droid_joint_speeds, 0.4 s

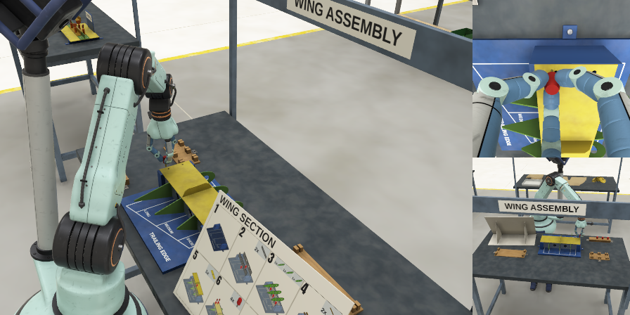R joints -53 28 94 -8 53 88, 303 422 124, 0 1 -100, 87 -49 -1, 9, tips 0 -12 146, 11 6 146, -11 7 146. Torso joints 264. Base. Camera -125 -774 939, 42 73 -54, 87 -50 1

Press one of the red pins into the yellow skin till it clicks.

[0.03, 0.00, 0.00, 0.00, 0.00, -0.04, 0.89, 0.000, 0.000, 0.000, 0.000, 0.000, 0.000, 0.000, 0.000, 0.000, 0.000, 0.000, 0.000, 0.000]
